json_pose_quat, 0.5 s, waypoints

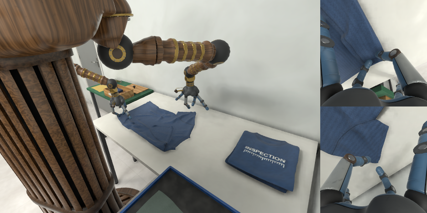R 718 -415 85, 6 -3 -100, 90 -44 7, 30, tips 0 -25 179, 146 0 158, 0 24 179, -146 0 157. L 583 166 23, 6 -4 -100, -89 44 -7, 20, tips 0 20 179, 145 0 158, 0 -20 179, -144 0 159. Base. Camera -422 -579 694, 83 31 -47, 31 -95 -8
{"right": {"position": [0.718, -0.415, 0.085], "rotation": [0.030, 0.848, 0.528, 0.018], "gripper": 0.030, "thumb": [0.000, -0.025, 0.179], "index": [0.146, 0.000, 0.158], "middle": [0.000, 0.024, 0.179], "ring": [-0.146, 0.000, 0.157]}, "left": {"position": [0.583, 0.166, 0.023], "rotation": [0.016, -0.527, 0.849, -0.031], "gripper": 0.020, "thumb": [0.000, 0.020, 0.179], "index": [0.145, 0.000, 0.158], "middle": [0.000, -0.020, 0.179], "ring": [-0.144, 0.000, 0.159]}, "base": [0.000, 0.000, 0.000]}

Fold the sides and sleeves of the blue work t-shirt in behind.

{"right": {"position": [0.724, -0.418, 0.083], "rotation": [0.032, 0.849, 0.528, 0.019], "index": [0.145, 0.000, 0.158]}, "left": {"position": [0.584, 0.166, 0.021], "rotation": [0.017, -0.527, 0.849, -0.031], "gripper": 0.019, "index": [0.146, 0.000, 0.158], "middle": [0.000, -0.019, 0.179], "ring": [-0.147, 0.000, 0.158]}, "base": [0.000, 0.000, -0.001]}
